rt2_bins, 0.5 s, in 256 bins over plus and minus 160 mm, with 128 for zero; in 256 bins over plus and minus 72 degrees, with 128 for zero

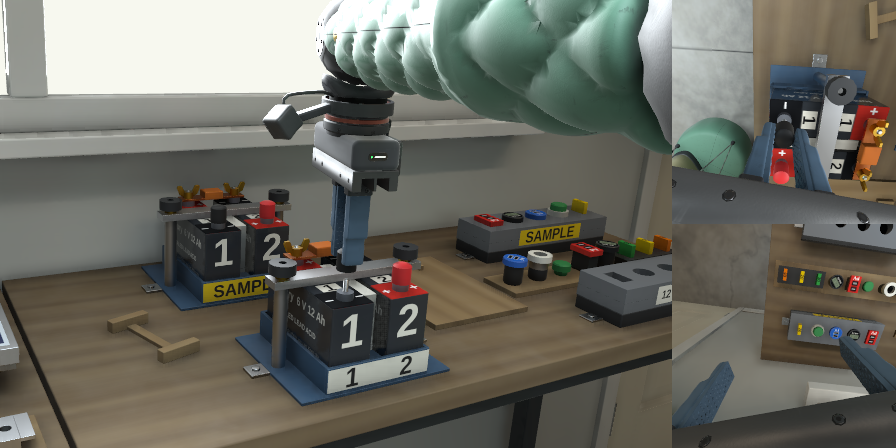R 661 -300 344, 0 0 -100, 0 100 0, 110. L 694 450 153, 0 0 -100, 86 -50 0, 20. Base. Camera 250 1044 400, 59 -76 -29, -78 -63 6

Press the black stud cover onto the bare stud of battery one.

0 128 128 128 128 128 128 0 128 127 126 128 128 128 255 128 128 128
